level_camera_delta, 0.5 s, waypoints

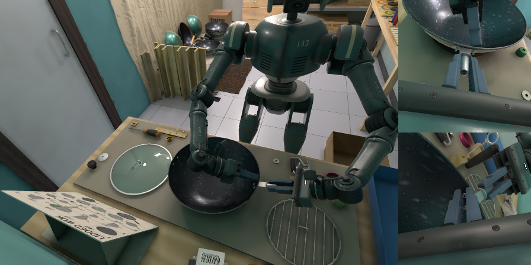R 127 653 427, 91 40 -11, 32 -85 -42, 7. L 180 643 384, -83 43 36, 40 0 92, 14. Base. Camera 748, -7 69 72, 100 10 0

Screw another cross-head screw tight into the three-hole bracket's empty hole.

R502499500495496501515 L500501500500499500486 B500500500
